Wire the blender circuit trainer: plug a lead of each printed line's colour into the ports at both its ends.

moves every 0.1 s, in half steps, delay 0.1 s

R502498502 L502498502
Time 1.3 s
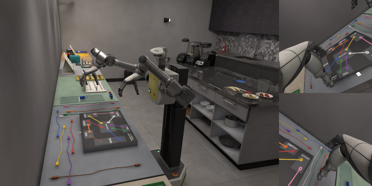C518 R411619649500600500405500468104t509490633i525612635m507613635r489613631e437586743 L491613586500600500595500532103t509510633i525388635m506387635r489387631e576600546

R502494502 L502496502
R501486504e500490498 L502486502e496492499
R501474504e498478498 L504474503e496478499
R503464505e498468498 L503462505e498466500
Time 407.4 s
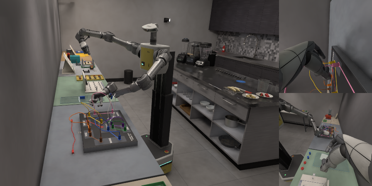C518 R378583802545589505513499401014t516529622i518573623m507547580r489544571e422542871 L421663651497559419599512506019t516474621i517424623m507453580r489456571e520609650

L504370511504498501500e490438478
L507370495514496501500e498436475
L513374474533492500500e516430466
L519394451549490501500e538434460
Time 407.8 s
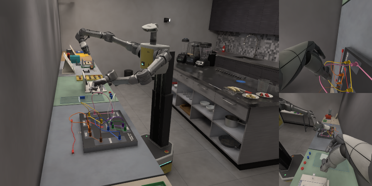C518 R378583802545589505513499401014t516529622i518573623m507547580r489544571e422542871 L421637654498563422599512507019t516474621i517424623m507453580r489456571e519597645

L530428426558488502500
L537462409560486505500
L538482403559486509500
L537492405559486511500
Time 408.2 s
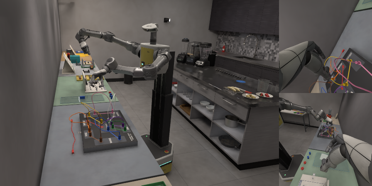C518 R378583802545589505513499401014t516529622i518573623m507547580r489544571e422542871 L426622642502588452598508520019t516474621i517424623m507453580r489456571e532586636

L537496407559484513500
L539498407558484515500e564490483
L539500407558484517500e557492488
L541502406557484521500e546500492
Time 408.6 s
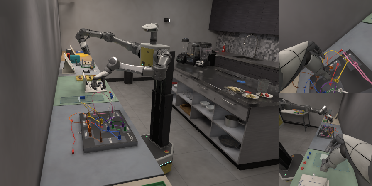C518 R378583802545589505513499401014t516529622i518573623m507547580r489544571e422542871 L433622623497600493594505533019t516474621i517424623m507453580r489456571e548583631

L542504404557484521500
L544510402555482522500
L543514406549484521500
L537520421541486520500
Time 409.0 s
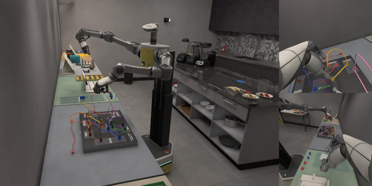C518 R378583802545589505513499401014t516529622i518573623m507547580r489544571e422542871 L441622605481593533589502546019t516474621i517424623m507453580r489456571e557584630

L526524446532488516500
L516522470519492509500
L508512491
hold
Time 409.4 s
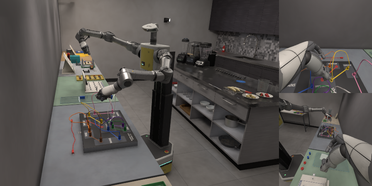C518 R378583802545589506513499401014t516529622i518573623m507547580r489544571e422542871 L446627592467579552585500553019t516474621i517424623m507453580r489456571e556589631

L501498504500500500500
hold
hold
B502502496
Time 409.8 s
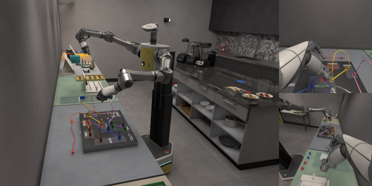C518 R378583802545589505513499401014t516529622i518573623m507547580r489544571e422542871 L446627592467579552585500553019t516474621i517424623m507453580r489456571e556590631

B510510484
B522520466
B533529450
B539534441
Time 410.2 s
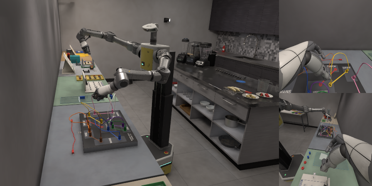C518 R379583806545589503509499400014t516529622i518573623m507547580r489544571e425542871 L436626593469579553587501549019t516474621i517424623m507453580r489456571e547590625

B540536439
B537533444
B529526456
B517515474
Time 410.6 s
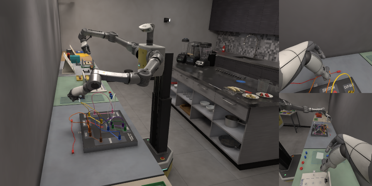C518 R376584812545589496491500400014t516529622i518573623m507547580r489544571e435542871 L396629593480579558594500534019t516474621i517424623m507453580r489456571e513590608

hold
hold
hold
hold
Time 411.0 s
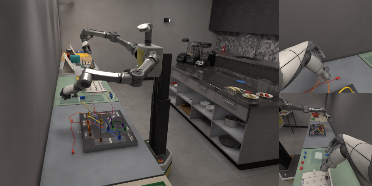C518 R377583816545589494487499401014t516529622i518573623m507547580r489544571e438542871 L387627596482579559596500529019t516474621i517424623m507453580r489456571e504589604

hold
hold
hold
hold
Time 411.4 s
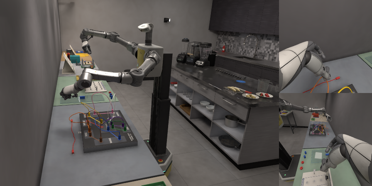C518 R376584816545589494487500401014t516529622i518573623m507547580r489544571e437542871 L387628596482579559596500529019t516474621i517424623m507453580r489456571e503590605

hold
hold
L501518508
L498542514
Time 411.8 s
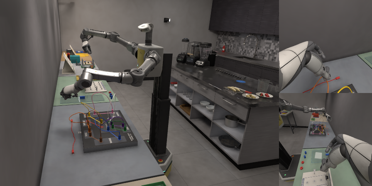C518 R377583816545589494487499401014t516529622i518573623m507547580r489544571e437542871 L387627596482579559596500529019t516474621i517424623m507453580r489456571e504590605

L498568520
L500584524500498500500
L499598530
L499606530
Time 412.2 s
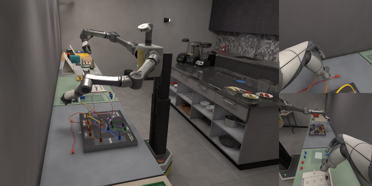C518 R377583816545589494487499401014t516529622i518573623m507547580r489544571e437542871 L386640600482579559596500530019t516474621i517424623m507453580r489456571e503596606

L497606526500498500500
L498596522e476544530
L499570516e480526523
L500542510e483518517
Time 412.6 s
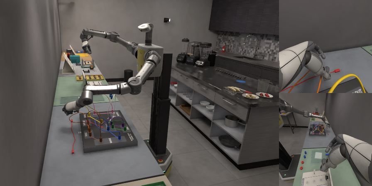C518 R377583816545589494487499401014t516529622i518573623m507547580r489544571e437542871 L385663605482579559595499530019t516474621i517424623m507453580r489456571e501607612

L501522504e485512516
L502514502
hold
L504502501
